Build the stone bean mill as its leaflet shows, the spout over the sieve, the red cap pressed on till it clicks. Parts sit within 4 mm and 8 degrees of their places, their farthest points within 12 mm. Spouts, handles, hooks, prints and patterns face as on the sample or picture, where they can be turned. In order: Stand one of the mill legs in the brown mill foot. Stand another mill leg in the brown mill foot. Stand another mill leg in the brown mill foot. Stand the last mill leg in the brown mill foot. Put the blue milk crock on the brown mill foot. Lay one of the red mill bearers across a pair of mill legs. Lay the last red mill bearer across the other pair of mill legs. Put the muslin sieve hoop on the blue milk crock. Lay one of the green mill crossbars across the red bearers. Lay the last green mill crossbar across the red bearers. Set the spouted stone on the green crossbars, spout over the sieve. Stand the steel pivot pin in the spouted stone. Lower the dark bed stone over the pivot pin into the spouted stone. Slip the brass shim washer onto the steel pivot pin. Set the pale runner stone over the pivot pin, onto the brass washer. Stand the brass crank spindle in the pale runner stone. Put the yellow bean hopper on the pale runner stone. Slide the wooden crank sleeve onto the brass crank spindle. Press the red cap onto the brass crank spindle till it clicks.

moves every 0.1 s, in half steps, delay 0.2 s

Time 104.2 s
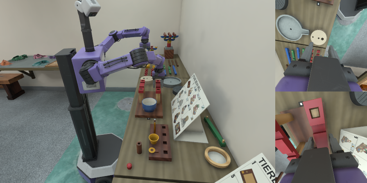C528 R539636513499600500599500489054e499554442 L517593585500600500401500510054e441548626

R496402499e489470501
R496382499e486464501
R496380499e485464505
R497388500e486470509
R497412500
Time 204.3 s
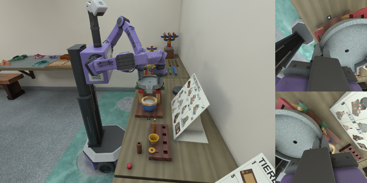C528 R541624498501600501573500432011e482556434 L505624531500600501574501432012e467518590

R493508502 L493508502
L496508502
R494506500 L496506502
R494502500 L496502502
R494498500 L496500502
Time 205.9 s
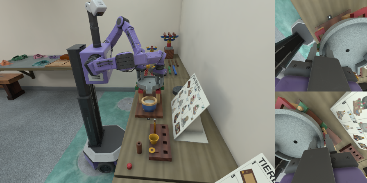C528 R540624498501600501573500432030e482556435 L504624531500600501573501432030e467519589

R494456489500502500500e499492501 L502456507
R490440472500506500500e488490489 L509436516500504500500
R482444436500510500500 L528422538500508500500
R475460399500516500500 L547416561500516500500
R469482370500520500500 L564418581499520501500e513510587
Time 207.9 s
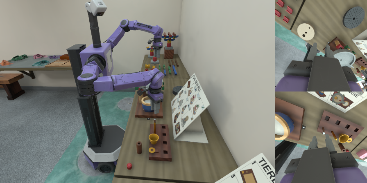C528 R524633424501600500541500409030e439574405 L544592580500600500539500408030e471526625

L497502500500500500500
hold
hold
L497500500
hold
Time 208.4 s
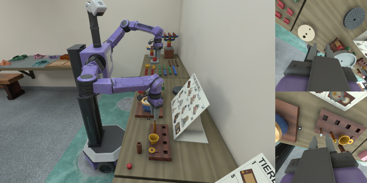C528 R523638422501600500541499409030e438575405 L545593581500600500539500408030e471527625

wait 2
R496512499
R496524499
R497538500
R497548500
R497550500500502500500
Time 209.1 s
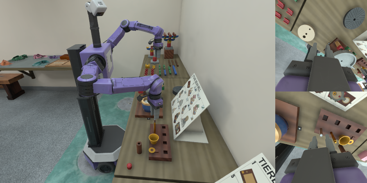C528 R523639422501600500541500409030e438575405 L545593581500600500539500408030e471527625

R497546500
R497536500
R497524500
hold
hold
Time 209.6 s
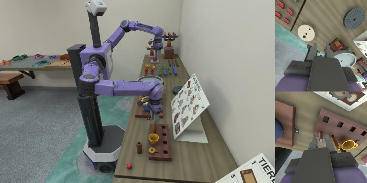C528 R523648422500600500540500408030e440575405 L545593581500600500539500408030e471527625

hold
R494502500500500500470
hold
hold
hold
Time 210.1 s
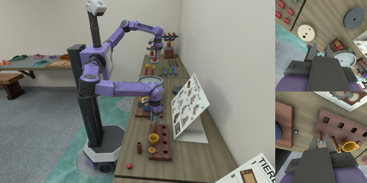C528 R523649422500600500540500408025e440575406 L545593581500600500539500408030e471527625

R497500500
R497490500
R497480500
R496462502
R496446504
R497424519
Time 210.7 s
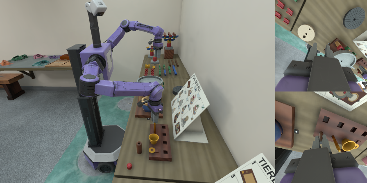C528 R523648422500600500540500408012e440575405 L545593581500600500539500408030e471527625

R496408534
R495396560
R496392582
R494396602
R495402616
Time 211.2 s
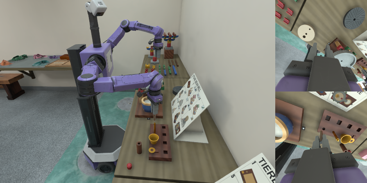C528 R523633428501600500540499408012e439574405 L545593580500600500539500408030e471527625

R494410624
R494416629e575442530
R493422634
R493428636
R492434641
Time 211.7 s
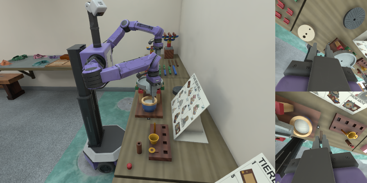C528 R523615450501600499540499408012e446567408 L545593581500600500539500408030e471527625

R494438642
R494444645e586432569
R494448645
R494456648
R496464649
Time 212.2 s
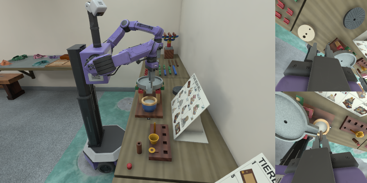C528 R523602476500600499540499408012e459554416 L545593581500600500539500408030e471527625

R496480652e582450603
R496496649e580464606
R496526628e573488592
R496548601
R498558562
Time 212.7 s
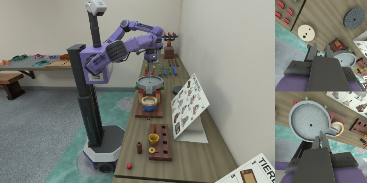C528 R522597504500600499540499408012e473542432 L545593581500600500539500408030e471527625

R498554533
R498540511
R497526503
hold
hold
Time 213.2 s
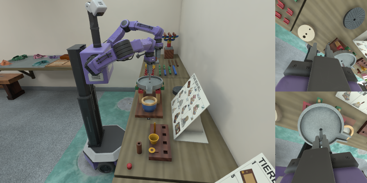C528 R522606515500600500540499408012e480543441 L545593581500600500539500408030e471527625

hold
hold
R499510499
R499518499
R499526501
R499528501
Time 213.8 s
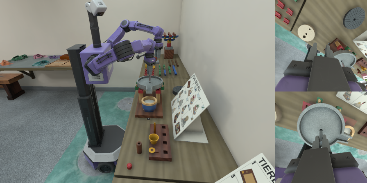C528 R522608515500600500540500408012e480543441 L545593581500600500539500408030e471527625

R497528500e517524508
R497528500
R497530497
R499538499
R500542497
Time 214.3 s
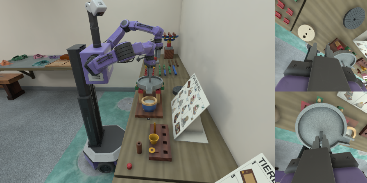C528 R523612515501600500540499408012e482545441 L545593581500600500539500408030e471527625

R501546496
R501542496
R501540496
R501540496
R501536496
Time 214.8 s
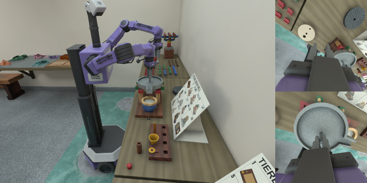C528 R523615515502600500540500408013e482547440 L544593581500600500539500408030e471527625

R500518497
R497504500
R496500499
hold
R496500499
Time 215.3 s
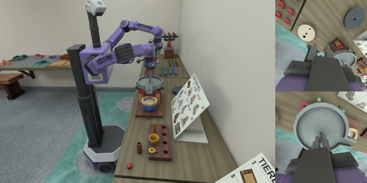C528 R523615515501600500540500408012e482547440 L545593581500600500539500408030e471527625

hold
hold
hold
R496500499500500500517
hold
hold
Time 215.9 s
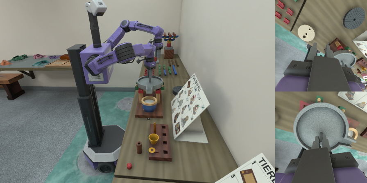C528 R523615515501600500540500408012e482546441 L545593581500600500539500408030e471527625

hold
R497500500
R497492500e509510505
R497480500
R497458500
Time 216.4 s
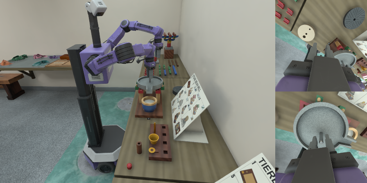C528 R523615515500600500540500408029e482546441 L545593581500600500539500408030e471527625

R497442500
R497438500
R497446500
R497462500
R497476500
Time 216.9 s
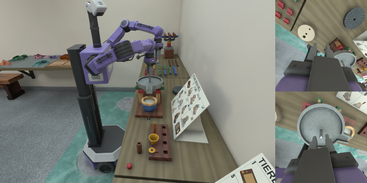C528 R523606515500600500540500408029e481543441 L545593581500600500539500408030e471527625

hold
hold
hold
hold
B500500501
B503500507
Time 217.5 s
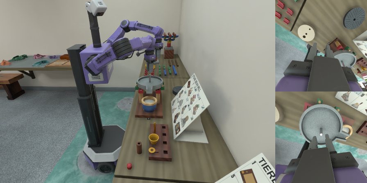C528 R523602515500600500540500408029e479541441 L545593581500600500539500408030e471527625

B509500519
L497502503 B516500534
B522501550
R503504505 B527502563
L497504506 B531502573
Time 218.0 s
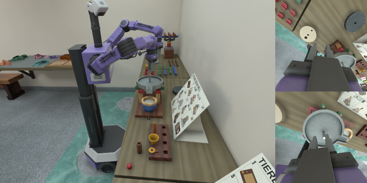C528 R527602521501600500545500411029e486541444 L546593588500600500544500410030e471527627

L495502506 B534503579
R496500502500498500500 B537503585
B539504587
B538504584
B537503581
